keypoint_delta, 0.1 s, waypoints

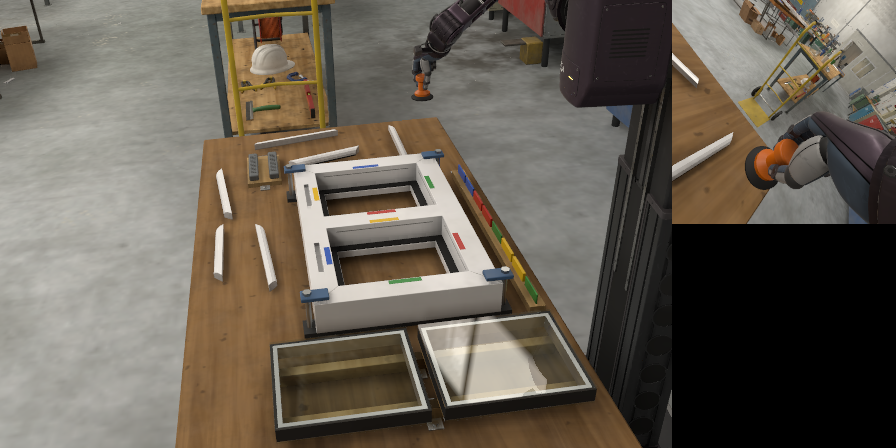R 195 688 1835, -1 100 3, -37 -3 93, 14, tips 13 24 104, 20 51 105, 6 51 105, -8 36 47, -18 35 43. Base. Camera 1675, -3 52 85, 100 5 0

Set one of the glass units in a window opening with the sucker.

R500495500495500514505501489t502520493i499489496m499491496r499501499l500500500
